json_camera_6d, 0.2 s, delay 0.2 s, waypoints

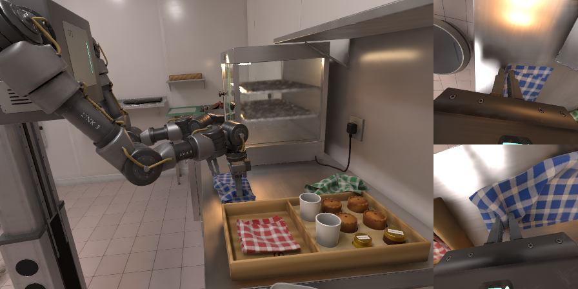R 77 160 907, 11 95 30, -7 -30 95, 14. L -5 114 1095, 27 91 30, 96 -27 -6, 9. Base. Camera 456, -7 -95 -30
{"right": {"position": [0.077, 0.160, 0.907], "rotation": [-0.992, 0.122, -0.031, -0.066, -0.298, 0.952], "gripper": 0.014}, "left": {"position": [-0.005, 0.114, 1.095], "rotation": [-0.021, -0.303, 0.953, 0.961, -0.267, -0.063], "gripper": 0.009}, "base": [0.000, 0.000, 0.000]}

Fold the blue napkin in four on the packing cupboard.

{"right": {"position": [0.077, 0.158, 0.892], "rotation": [-0.992, 0.126, -0.029, -0.066, -0.297, 0.953], "gripper": 0.047}, "left": {"position": [-0.002, 0.107, 1.092], "rotation": [-0.020, -0.304, 0.953, 0.961, -0.267, -0.065], "gripper": 0.028}, "base": [0.000, 0.000, 0.000]}
